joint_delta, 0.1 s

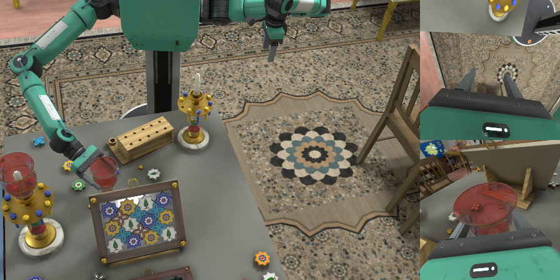R joints 63 43 -76 78 -50 27 -65, 760 -158 896, 48 79 -37, 85 -52 0, 88. L joints 138 66 -102 104 -63 115 -40, 457 401 1260, 1 0 -100, -99 -14 -1, 65. Torso joints 607. Base. Camera 1793 105 2298, -66 6 -75, 1 100 7

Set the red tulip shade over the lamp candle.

R519505492516493507520495 B500500500
